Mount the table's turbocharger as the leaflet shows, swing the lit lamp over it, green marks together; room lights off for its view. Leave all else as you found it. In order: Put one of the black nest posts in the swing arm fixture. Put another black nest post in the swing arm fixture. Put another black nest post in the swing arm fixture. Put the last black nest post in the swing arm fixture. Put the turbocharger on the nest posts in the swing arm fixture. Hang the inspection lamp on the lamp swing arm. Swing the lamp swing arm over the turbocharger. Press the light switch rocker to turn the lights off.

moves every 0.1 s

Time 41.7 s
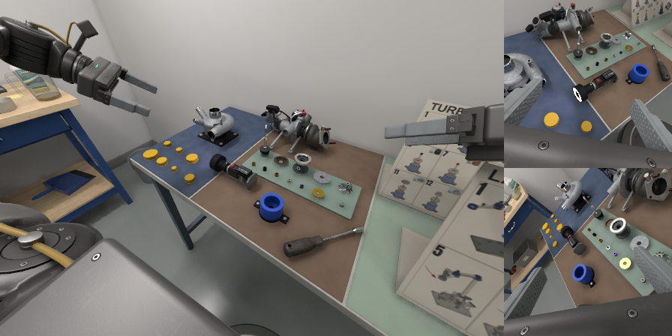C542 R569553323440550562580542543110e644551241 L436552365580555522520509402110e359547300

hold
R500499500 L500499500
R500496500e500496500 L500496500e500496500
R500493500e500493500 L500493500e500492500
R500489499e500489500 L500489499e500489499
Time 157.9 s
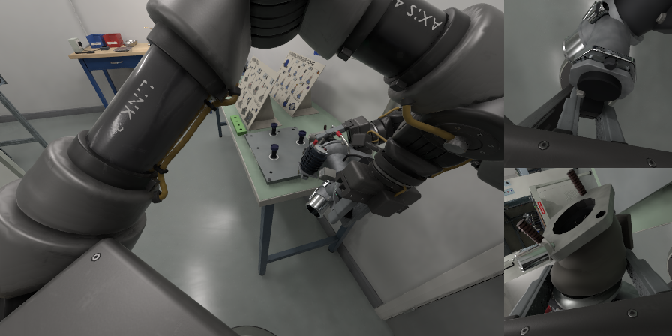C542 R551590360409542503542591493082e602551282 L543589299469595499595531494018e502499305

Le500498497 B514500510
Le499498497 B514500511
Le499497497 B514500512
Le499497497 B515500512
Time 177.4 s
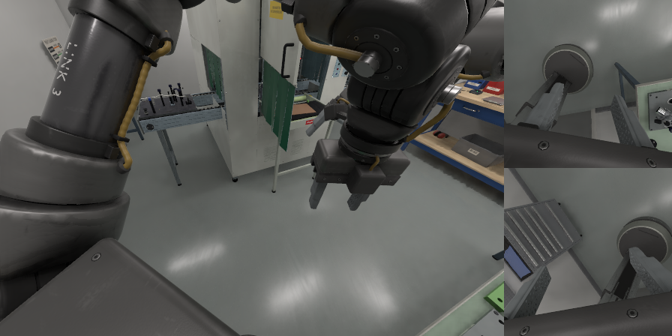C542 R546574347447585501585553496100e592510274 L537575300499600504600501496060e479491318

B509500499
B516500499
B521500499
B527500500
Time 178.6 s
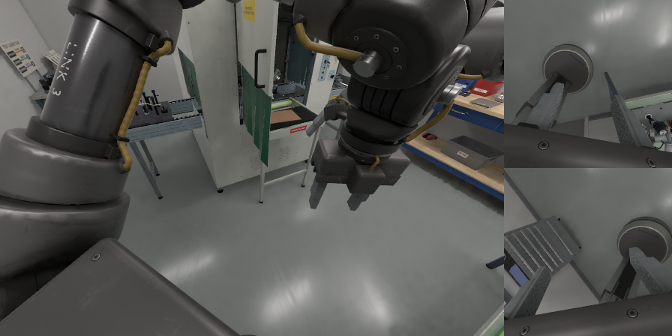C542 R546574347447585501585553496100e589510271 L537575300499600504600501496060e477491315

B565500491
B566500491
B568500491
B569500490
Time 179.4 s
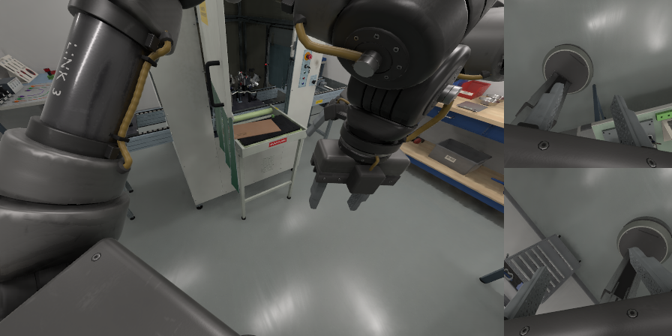C542 R546574347447585501585553496100e589510271 L537575300499600503600501496060e476491315

B565499490
B562500493
B560500493
B557500491
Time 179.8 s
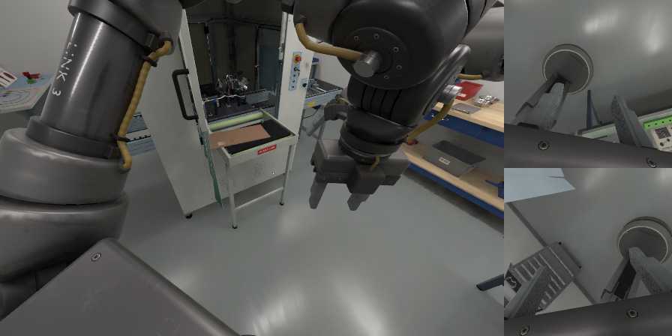C542 R546574347447585501585553496100e591510274 L537575300499600503600502496060e478491318

B554500492
B549500493
B544500493
B540500494
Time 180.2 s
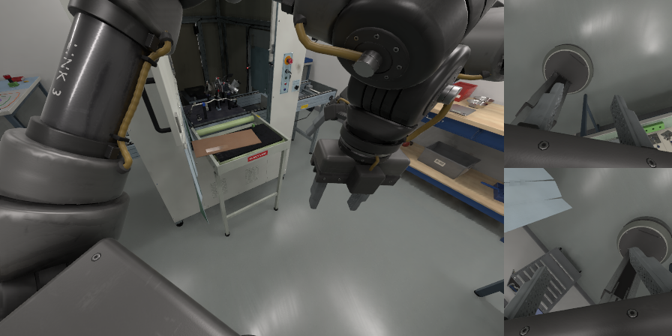C542 R546574347447585501585553495100e590510271 L537575300499600503600502496060e477490316

B534500495
B528500496
B524500497
B518500497
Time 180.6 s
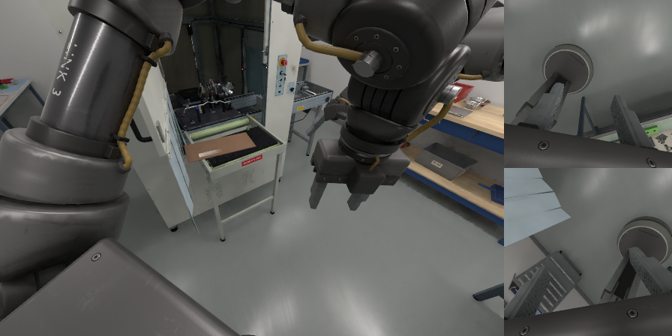C542 R546574347447585501585553495100e591510273 L537575300499600503600502496060e478491318

B511500498
B505500499
B503500499
B505500496
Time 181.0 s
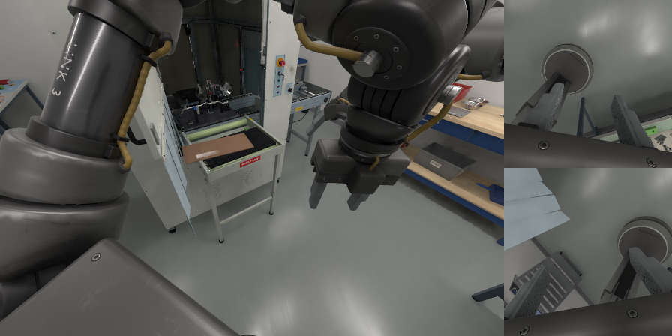C542 R546574347447585501585553496100e591510274 L537575300499600503600501496060e478491318

B509500491
B514500486
B519499482
B524499478
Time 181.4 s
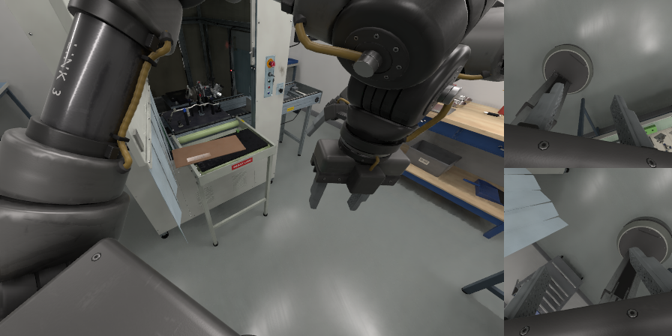C542 R546574347447585501585553496100e591510274 L537575300499600504600501496060e477491317

R503501501 B528499475
B532499472
L500500499 B536499467
R501500500 B540498463
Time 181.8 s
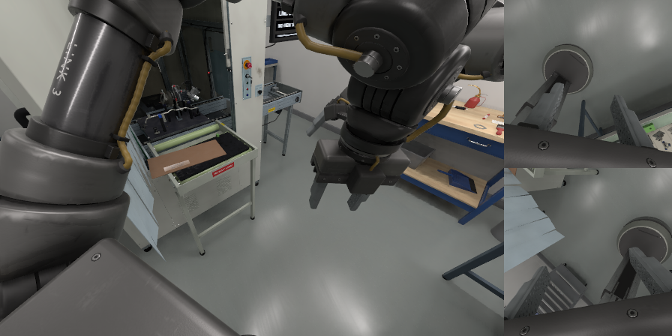C542 R546574347447585502585553496100e592510274 L537575300499600504600501496060e479491319

B544498459
B548498457
B551498455
L502500500 B555497450
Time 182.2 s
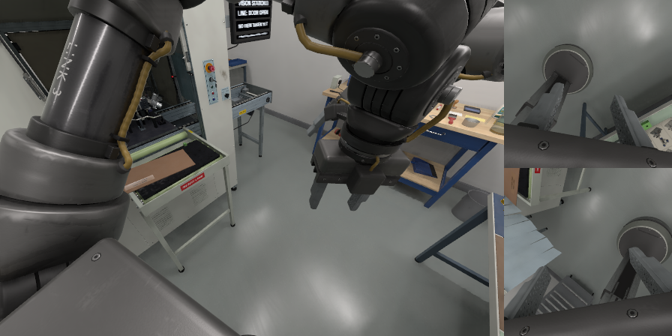C542 R546574347447585501585553496100e589510273 L537575300499600503600501496060e476491315

B557497447
B559497447
B562497444
R502500500 B564496441
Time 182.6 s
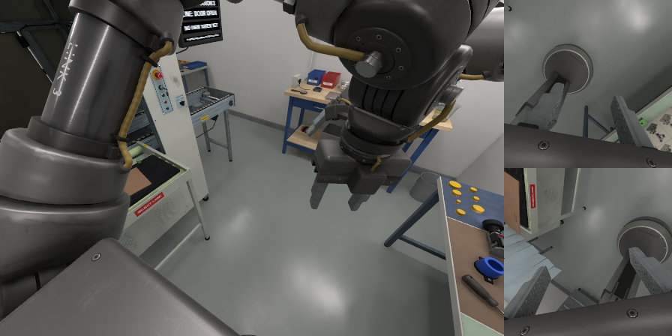C542 R546574347447585501585553496100e589510273 L537575300499600503600501496060e475491315

B566496439
B567496439
B569496438
B569496437
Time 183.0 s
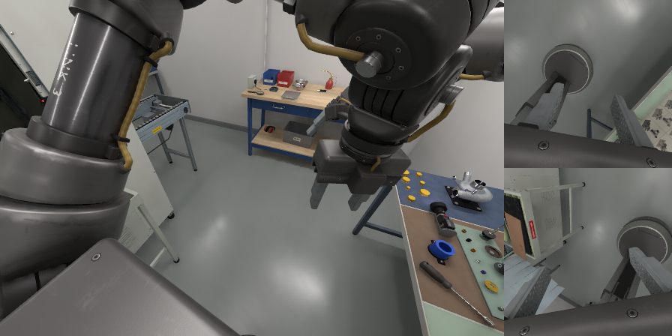C542 R546574347447585501585553495100e588510272 L537575300499600503600501496060e475491314

B571495435
B569495436
B570495437
B570496438
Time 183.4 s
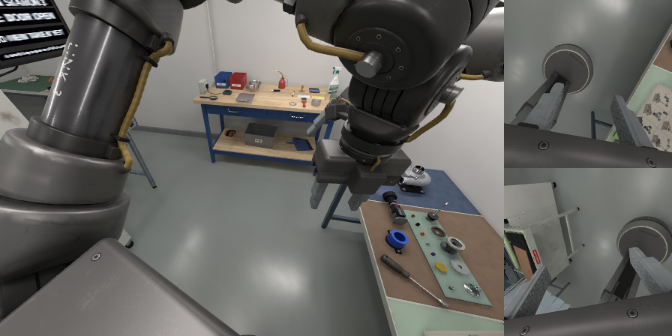C542 R546574347447585501585553495100e592510273 L537575300499600503600501496060e479491318

B570496438
B568495437
B566495438
B565496442
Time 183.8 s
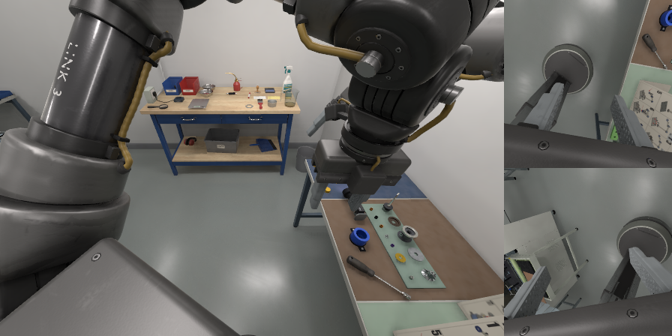C542 R546574347447585501585553495100e589510272 L537575300499600503600501496060e475491314

B564496444
B562496445
B558497448
B556497451
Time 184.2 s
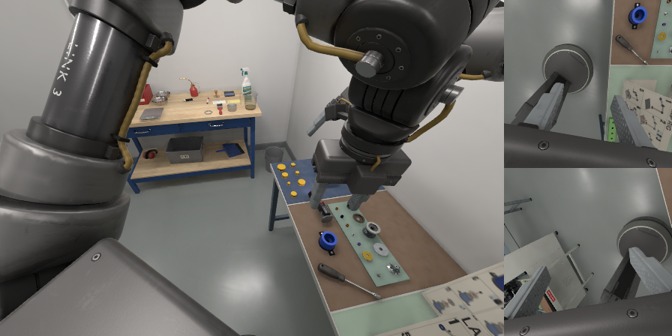C542 R546574347447585501585553495100e589510272 L537575300499600503600501496060e475491314

B553497453
B550497457
B547498460
B543498464
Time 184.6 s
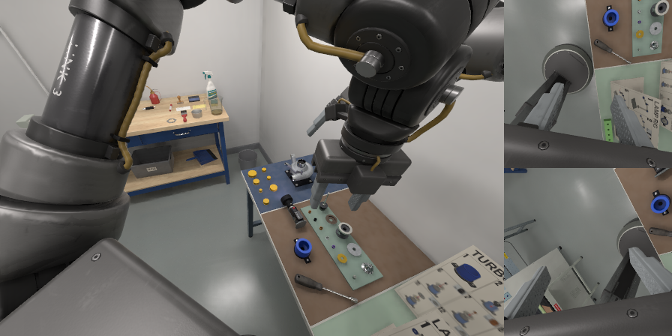C542 R546574347447585501585553496100e589510273 L537575300499600503600502496060e476491315

B539498467
B535499471
R498499498 L498499498 B531499476
B527499479
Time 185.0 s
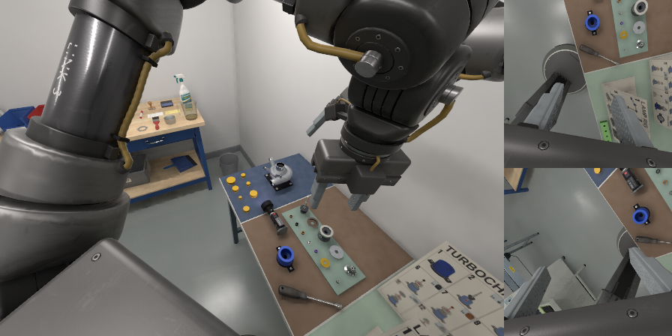C542 R546574347447585501585553495100e590510273 L537575300499600503600502496060e477491316

B522499483
R498499499 B518500487
B514500490
B509500492
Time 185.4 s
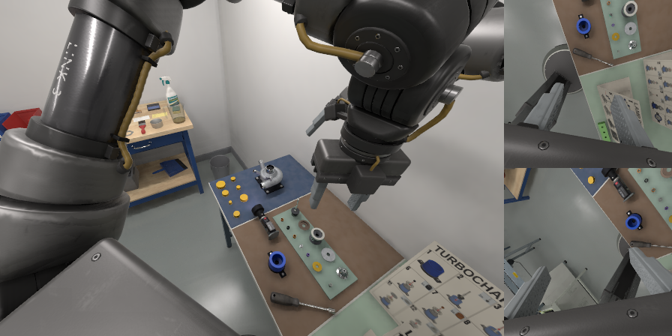C542 R546574347447585501585553496100e590510273 L537575300499600503600502496060e478491317

B504500495
hold
L498499498
hold
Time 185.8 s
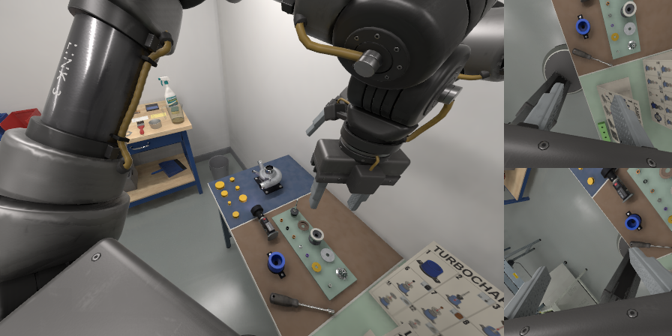C542 R546574347447585501585553496100e591511274 L537575300499600503600501496060e479491318

hold
hold
hold
hold
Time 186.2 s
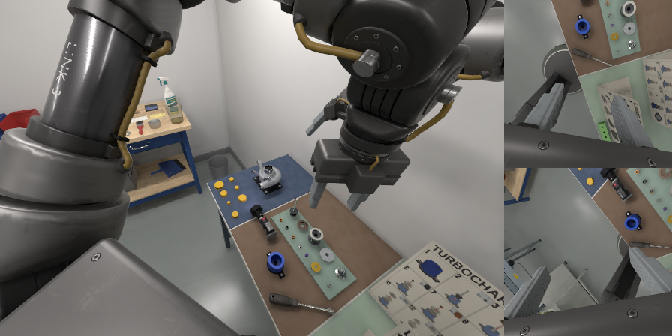C542 R546574347447585501585553496100e591510274 L537575300499600503600501496060e478490318

hold
R501500498501500499460 L499500500500501500500
R509506495503501497460 L497505505500506502500
R520512492505503495460 L496510511499512504500
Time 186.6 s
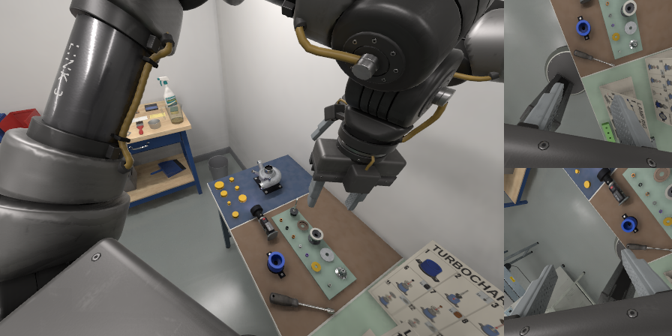C542 R549576346450586504586550496074e593510273 L536577302497600503599503490060e479491319

R531518489508504492469 L496514515499516505500
R540523485511505490500 L495515517499517505500
R543525483512506489500 L494515517499518505500
R543524482513506488500e533497473 L494514517499518505500
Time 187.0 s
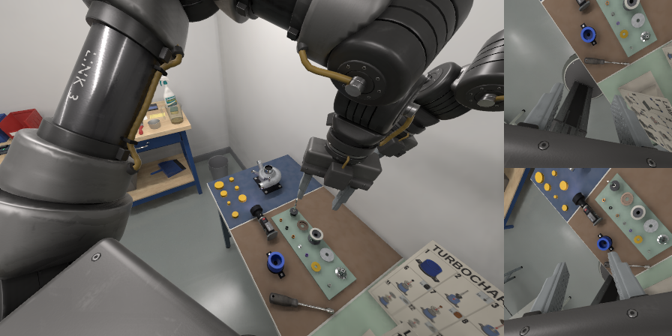C542 R565585340464591522592538496051e604505262 L533583309490599503593510464060e480494321

R542524482513506488500e536506476 L493514516499518505500
R543525482512506487500e535509476 L493515517499518505500
R543525483512505488500e533513478 L494515518499518505500
R544525483512506488500e532515477 L494515518499518505500
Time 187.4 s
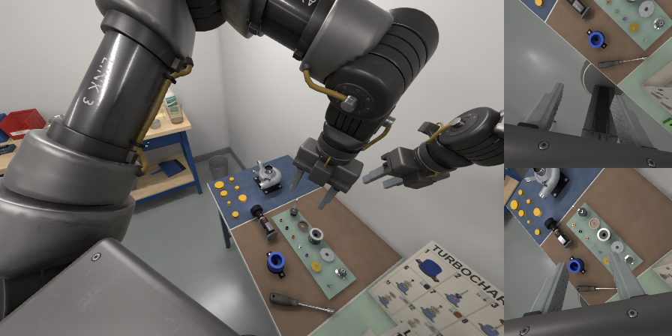C542 R582595333481590540597524494051e620509252 L531589316485599504581515443060e483496322

R544523483512506488500e532521478 L494515517499517505500
R543523483512506488500e534528478 L493515517499518505500
R541522484512506488500e531530479 L494514517499518505500
R538520484511505489500e525525480 L494514518499518505500
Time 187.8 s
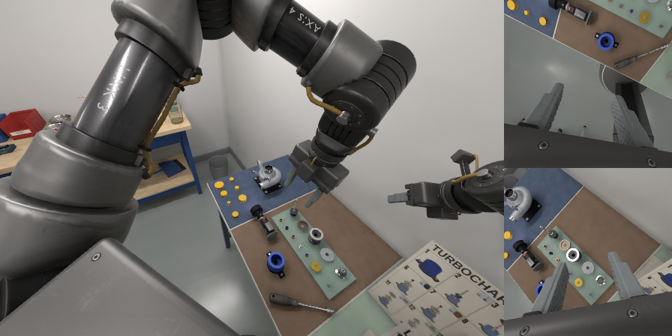C542 R602606325502582558599506487051e633520243 L528596324478597508559520421060e486498323

R529515488509504492500 L494515518499518505500
R519510492506503494500e513516489 L493515518499517505500
R509506496 L492515519499518505500
L493514519499518505500
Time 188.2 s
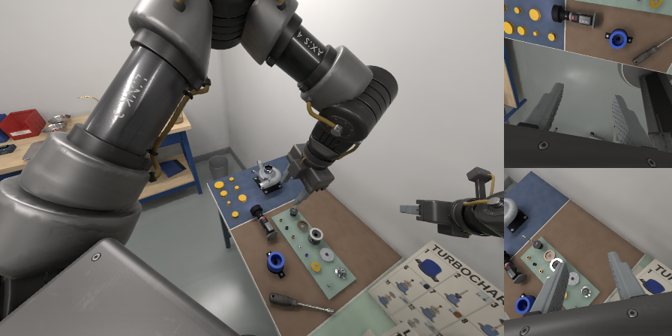C542 R609610322510577563599500484051e639527237 L525602331474596512537522410060e489502323

L494514519499518505500
L494514518499517505500e506512506
L494515517499518505500e505513508
L495515518499518505500e503515510
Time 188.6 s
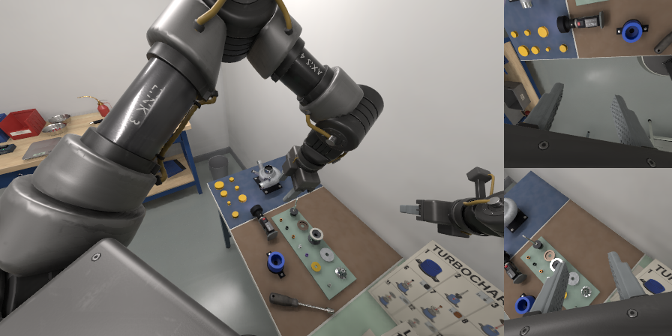C542 R609610322510577563599500484051e639527237 L523609340470594519506521403060e492506325

L495515518499518505500e503516511
R500500500 L494516518499518505500e503514509
L494518518499518505500
L495521517499518505500e504517509
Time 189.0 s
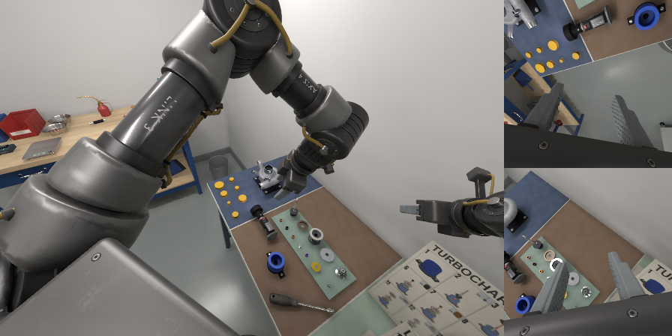C542 R609610322510577563599500484051e640527237 L521617348469592525478519404060e494513329

L496523516499517504500e502522513
L495527516499517505500e503522511
L495531516499518505500e505525510
L497536514499518505500e504532513
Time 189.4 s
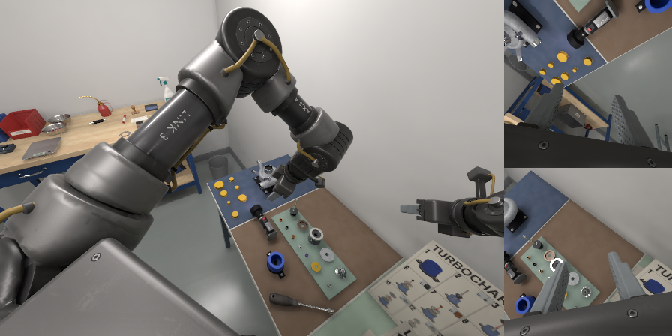C542 R609610322510577563599500484051e640527237 L519627354469590531455515412060e496522334

L497541513499518505500e504537514
L497547512499518504500e503544515
L498551510500517504500e503547513
L498555509499517504500e502551511
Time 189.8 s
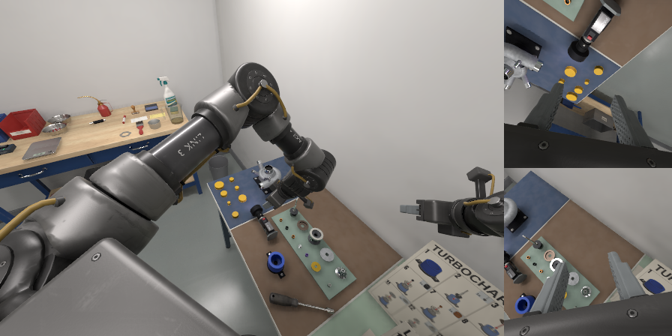C542 R609610322510577563599500484051e640527237 L518650360472588538431509429060e497541340

L498554508499516504500e499553509
L498554508499516504500e494557510
L498552508499516504500e492556506
L498548508500514503500e490551503
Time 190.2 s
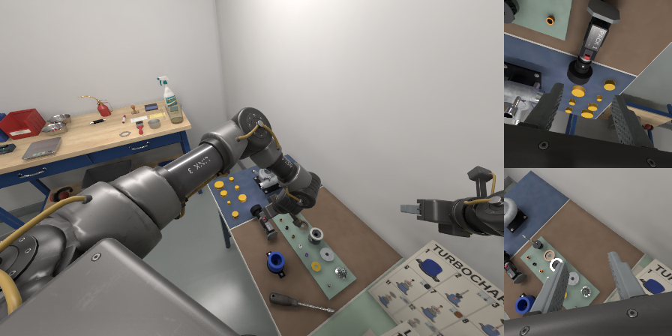C542 R609610322510577563599500484051e639527237 L517673363475587542415502447060e495564343

L499537506500511502500e493537500
L499525504500508501500e496523499
L500512502500504501500e496513500
hold
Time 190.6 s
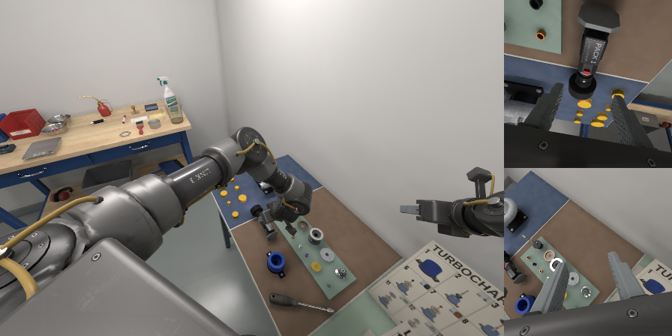C542 R609610322510577563599500484051e640527237 L516682365477587544411500455060e493576343

L501500499
hold
hold
hold
L500509502e498511499
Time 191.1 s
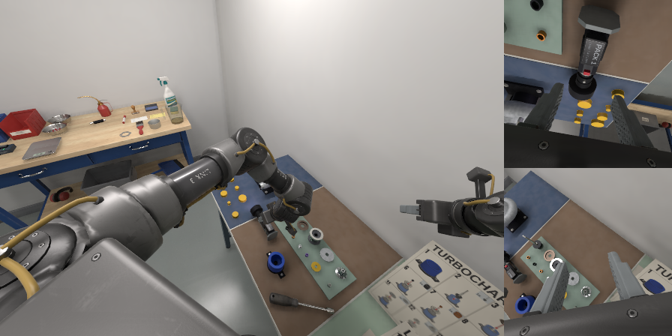C542 R609610322510577563599500484051e640527237 L517682365477587544411500455060e493577343

L500520504500499500500e496522497
L499528506e495529495
L498530507500499499500e493531494
L496530509500499499500e495529493
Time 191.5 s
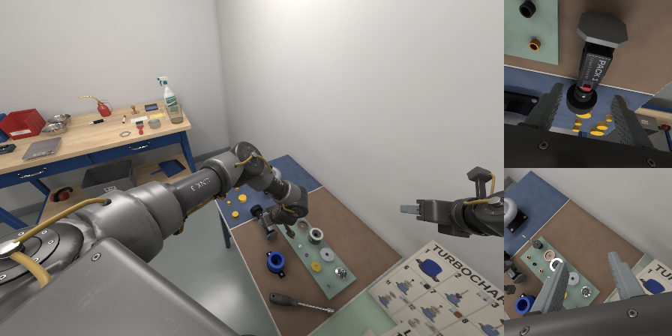C542 R609610322510577563599500484051e639527237 L516693367477587544411500454060e491588341

L494526511
L495524511
L495521511
L496518509
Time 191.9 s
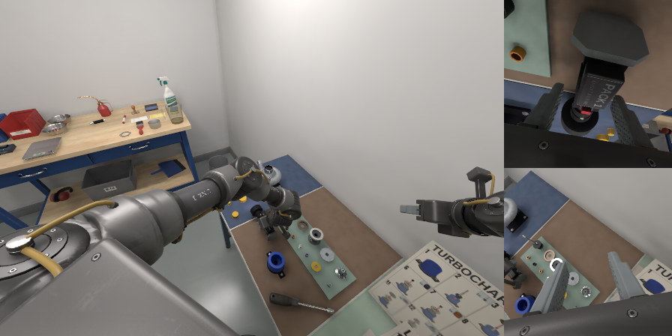C542 R609610322510577563599500484051e640527237 L514704372477587544412500453060e491597338

L496512506
L498506504
L499502501
hold
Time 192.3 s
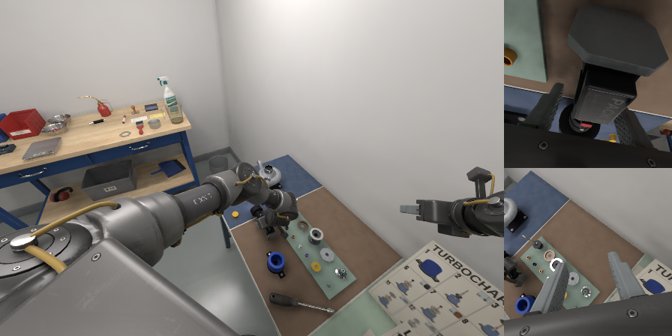C542 R609610322510577563599500484051e640527237 L513707374477587544412500453060e491600336

L500500500500500500460
L500500500500500500460
L500500500500500500460
L500499500500500500460
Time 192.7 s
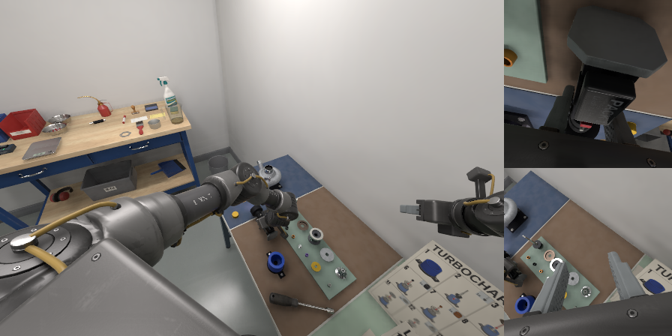C542 R609610322510577563599500484051e639527237 L513707374477587544412500453032e490600336

L500499500500500500468
hold
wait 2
L500488499
L499476499
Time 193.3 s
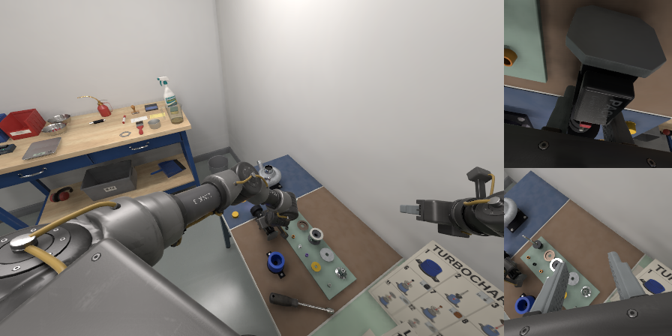C542 R609610322510577563599500484051e639527237 L513706374477587544412500453032e490598337

L500468500500499499500
L500463499500498498500
L501456499500496496500
L501451499499494493500
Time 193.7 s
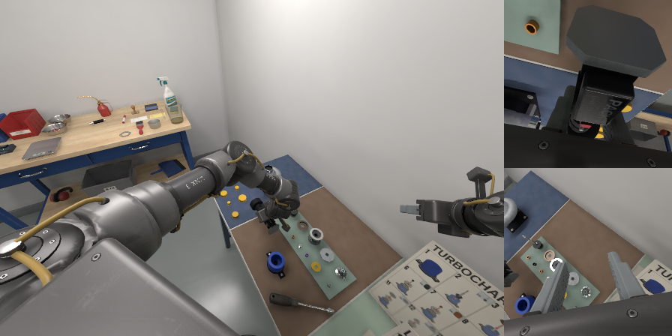C542 R609610322510577563599500484051e640527237 L513693373478588543413502452032e485585345

L502447500499492490500
L502446501499490489500
L502448503498489487500
L503453505498488486500
